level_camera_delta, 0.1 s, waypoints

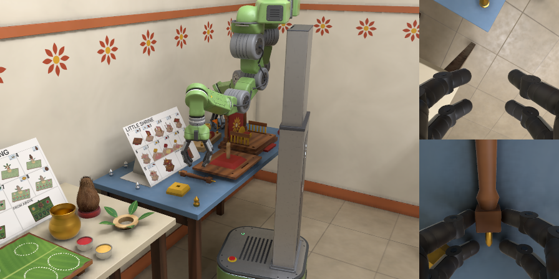R 62 879 2640, 0 100 0, 73 -1 -68, 23, tips 18 -20 146, 18 19 146, -18 18 146, -18 -19 146. L -46 639 1513, 0 100 0, 100 0 -5, 37, tips 19 27 147, 18 -26 147, -18 -26 147, -18 26 147. Base. Camera 895, 0 34 94, 100 0 0

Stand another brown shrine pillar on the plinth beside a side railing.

R500500500500500501484t500503499i500496499m500496499r500503499 L500500500500500500501t500500500i500500500m500501500r500499500 B500500500
